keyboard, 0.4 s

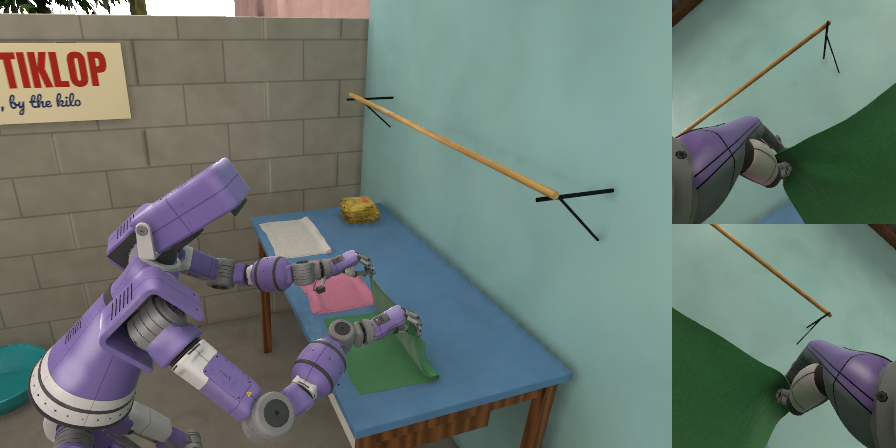R 234 831 1136, 76 59 26, 56 -81 20, 0, tips 17 46 122, 16 58 126, 4 54 125, -13 49 121. L 129 830 1431, 76 59 27, -55 81 -20, 0, tips 17 -50 121, 23 -58 126, 4 -53 124, -13 -51 122. Base. Camera 1804, 1 42 91, 100 -3 0

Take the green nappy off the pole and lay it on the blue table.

R> a24 f13 s8 j2 L> a24 f13 s9 j1
